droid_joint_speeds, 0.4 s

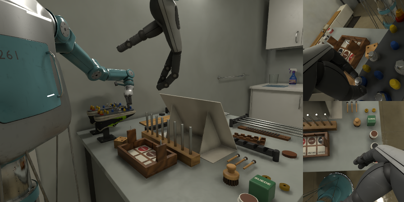R joints 84 18 -70 82 -84 95 -115, 412 -6 423, -72 23 -66, 69 19 -70, 96, tips 15 -12 123, 21 106 124, 4 106 125. L joints -1 57 39 41 72 -108 -127, 191 644 184, 0 0 -100, -32 95 0, 11, tips 16 -29 125, 16 -65 125, 7 -44 65. Torso joints 477. Base. Camera 482 -394 416, -13 97 -18, 99 13 -4

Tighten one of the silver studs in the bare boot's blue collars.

[-0.01, 0.00, 0.00, 0.00, 0.00, 0.00, -0.01, 0.00, 0.000, 0.000, 0.000, 0.000, 0.000, 0.000, 0.000, 0.000, 0.000, -0.62, -0.53, 0.89, 0.99, 0.07, 0.49, 1.55, 0.89, 0.000, 0.000, 0.000, 0.000, 0.000, 0.000, -0.002, 0.001, 0.011, 0.003, 0.000, 0.000, 0.000]
